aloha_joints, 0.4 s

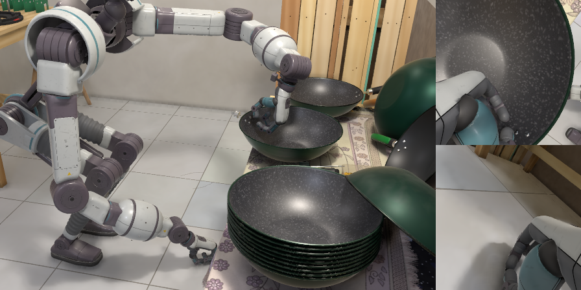R joints 41 12 -38 70 4 -21 7, 541 -6 1, 3 2 -100, 85 53 4, 0, tips 24 46 133, 28 68 135, 9 54 88. L joints 129 31 -94 88 101 -97 37, 708 86 637, -80 23 -55, -50 24 83, 3, tips 24 -41 133, 27 -75 135, 9 -54 93. Torso joints 143. Base. Camera 923 -1478 1347, -20 87 -46, 97 23 2
[2.248, 0.546, -1.632, 1.530, 1.769, -1.687, 0.645, 0.02, 0.024, -0.041, 0.133, 0.027, -0.075, 0.135, 0.009, -0.054, 0.093, 0.708, 0.215, -0.664, 1.222, 0.067, -0.371, 0.122, 0.00, 0.024, 0.046, 0.133, 0.028, 0.068, 0.135, 0.009, 0.054, 0.088, 0.143, 0.000, 0.000, 0.000]

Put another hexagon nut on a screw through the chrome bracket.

[2.248, 0.546, -1.632, 1.530, 1.769, -1.687, 0.645, 0.02, 0.024, -0.041, 0.133, 0.026, -0.075, 0.135, 0.009, -0.054, 0.093, 0.705, 0.216, -0.663, 1.234, 0.065, -0.379, 0.123, 0.00, 0.025, 0.053, 0.131, 0.029, 0.062, 0.133, 0.009, 0.054, 0.083, 0.143, 0.000, 0.000, 0.000]
